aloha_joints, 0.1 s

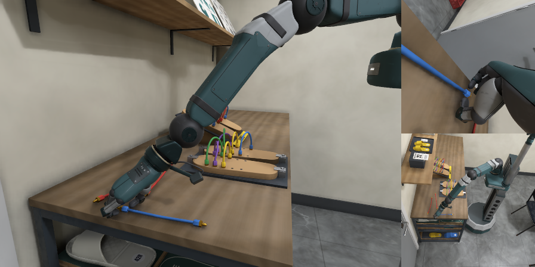R joints -42 88 54 -9 -47, 613 486 0, 52 -12 -85, 21 98 -2, 14, tips 17 26 107, 17 68 108, 6 43 75. Torso joints 784. Base. Camera 219 822 307, 48 -84 -25, -87 -50 1
[-0.740, 1.534, 0.941, -0.150, -0.820, 0.15, 0.017, 0.026, 0.107, 0.017, 0.068, 0.108, 0.006, 0.043, 0.075, 0.784, 0.000, 0.000, 0.000]

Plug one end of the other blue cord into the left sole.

[-0.742, 1.543, 0.934, -0.153, -0.820, 0.15, 0.017, 0.026, 0.107, 0.017, 0.067, 0.108, 0.006, 0.043, 0.075, 0.784, 0.000, 0.000, 0.000]
